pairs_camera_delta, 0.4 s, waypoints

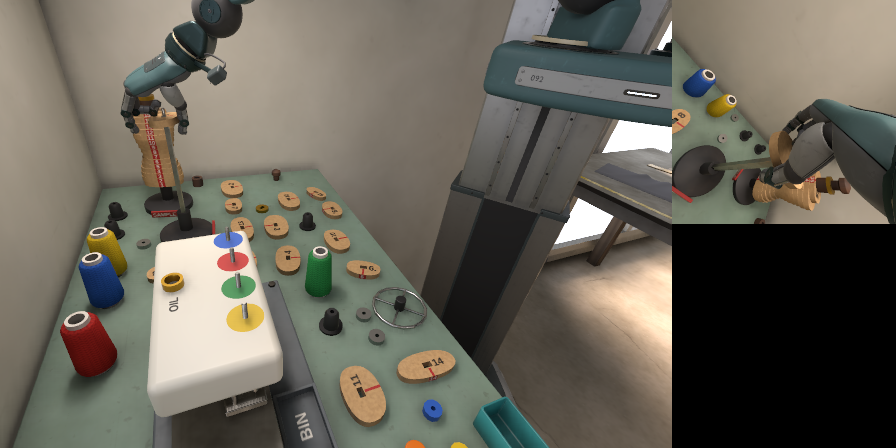R -333 -181 635, -22 65 73, -93 8 -35, 43, tips 15 6 125, 15 86 125, 7 44 75. Base. Camera 478, 7 -84 -54

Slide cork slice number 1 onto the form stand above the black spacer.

position x=+4 y=+0 z=+1 rotation rx=+0.1 ry=+0.6 rz=-1.4 grip=-6 thumb thumb_x=+0 thumb_y=+4 thumb_z=+0 index index_x=+0 index_y=-6 index_z=+0 middle middle_x=+0 middle_y=+0 middle_z=-4 | base forward=+0 left=+0 turn_left=+0.0
